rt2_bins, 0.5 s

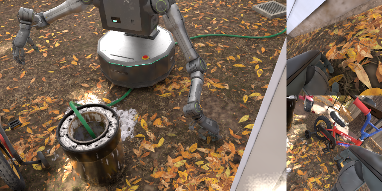R 567 -451 397, 0 0 -100, 100 0 0, 114, tips 18 -13 147, 25 124 148, 5 125 149, -15 125 145, -33 123 122. L 517 692 8, 0 0 -100, 12 -99 0, 18, tips 20 -31 128, 20 -81 129, 8 -52 88, -12 -48 78, -26 -47 71. Camera 1436 763 1205, -65 -34 -68, -40 91 -7

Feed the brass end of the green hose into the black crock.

0 128 128 128 128 128 128 0 128 128 128 128 128 128 128 128 128 128 128 128 128 128 128 123 123 196 167 106 90 189 128 133 129 128 124 128 128 128 128 128 128 128 128 128 128
